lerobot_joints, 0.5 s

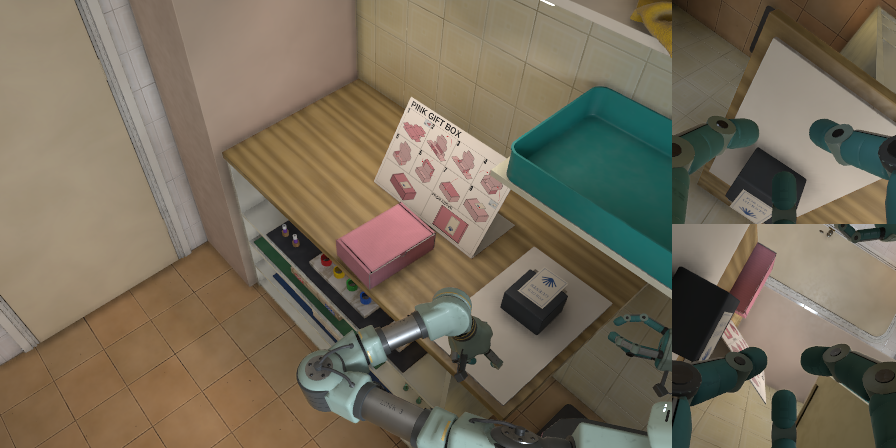R joints 19 21 -16 105 115 -70 -37, 488 -26 972, 25 97 -7, 4 7 100, 28, tips 0 -22 147, 19 11 147, -19 11 146. L joints 46 73 -47 134 112 -88 16, 371 259 960, 18 -38 -91, -38 82 -42, 40, tips 0 28 146, 24 -14 147, -24 -14 147. Torso joints 387. Base. Camera -336 362 2191, 62 20 -76, 25 -97 -5
{"right_j1.pos": 18.9, "right_j2.pos": 21.1, "right_j3.pos": -16.1, "right_j4.pos": 104.5, "right_j5.pos": 114.8, "right_j6.pos": -69.9, "right_j7.pos": -36.8, "right_grip.pos": 19, "right_thumb_x.pos": 0.0, "right_thumb_y.pos": -21.7, "right_thumb_z.pos": 146.8, "right_index_x.pos": 18.9, "right_index_y.pos": 10.8, "right_index_z.pos": 146.8, "right_middle_x.pos": -19.1, "right_middle_y.pos": 11.0, "right_middle_z.pos": 146.5, "left_j1.pos": 46.3, "left_j2.pos": 73.2, "left_j3.pos": -46.9, "left_j4.pos": 133.8, "left_j5.pos": 111.9, "left_j6.pos": -87.6, "left_j7.pos": 15.7, "left_grip.pos": 28, "left_thumb_x.pos": 0.0, "left_thumb_y.pos": 28.0, "left_thumb_z.pos": 146.5, "left_index_x.pos": 24.1, "left_index_y.pos": -13.9, "left_index_z.pos": 146.6, "left_middle_x.pos": -23.9, "left_middle_y.pos": -13.7, "left_middle_z.pos": 146.7, "t1.pos": 387.1, "forward.pos": 0.0, "left.pos": 0.0, "turn_left.pos": 0.0}

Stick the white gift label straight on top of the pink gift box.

{"right_j1.pos": 18.8, "right_j2.pos": 21.1, "right_j3.pos": -16.1, "right_j4.pos": 104.9, "right_j5.pos": 114.6, "right_j6.pos": -69.8, "right_j7.pos": -36.7, "right_grip.pos": 20, "right_thumb_x.pos": 0.0, "right_thumb_y.pos": -21.9, "right_thumb_z.pos": 147.0, "right_index_x.pos": 19.2, "right_index_y.pos": 10.9, "right_index_z.pos": 147.0, "right_middle_x.pos": -18.6, "right_middle_y.pos": 11.2, "right_middle_z.pos": 146.9, "left_j1.pos": 46.2, "left_j2.pos": 73.5, "left_j3.pos": -46.8, "left_j4.pos": 134.0, "left_j5.pos": 111.9, "left_j6.pos": -87.4, "left_j7.pos": 15.6, "left_grip.pos": 28, "left_thumb_x.pos": 0.0, "left_thumb_y.pos": 28.2, "left_thumb_z.pos": 146.5, "left_index_x.pos": 24.4, "left_index_y.pos": -14.1, "left_index_z.pos": 146.7, "left_middle_x.pos": -24.3, "left_middle_y.pos": -13.8, "left_middle_z.pos": 146.8, "t1.pos": 387.1, "forward.pos": 76.0, "left.pos": -65.5, "turn_left.pos": 13.8}
